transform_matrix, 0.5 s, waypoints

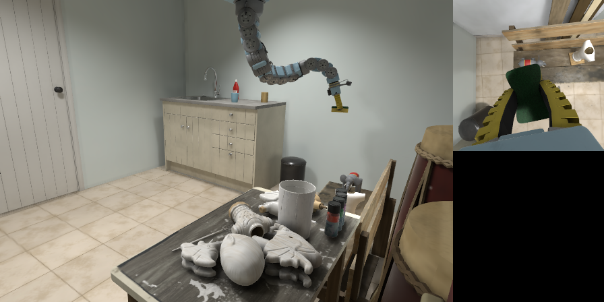R 478 -459 979, 8 -33 -94, -97 -23 0, 42. Base. Camera -1316 -885 1150, 78 56 -26, 59 -81 2
matrix: 0.218 -0.973 0.080 0.478 -0.916 -0.232 -0.328 -0.459 0.338 -0.002 -0.941 0.979; gripper: 0.042
base: 0.000 0.000 0.000

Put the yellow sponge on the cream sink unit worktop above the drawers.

matrix: 0.220 -0.973 0.075 0.477 -0.915 -0.233 -0.329 -0.459 0.337 0.004 -0.941 0.979; gripper: 0.038
base: 0.135 -0.003 0.331
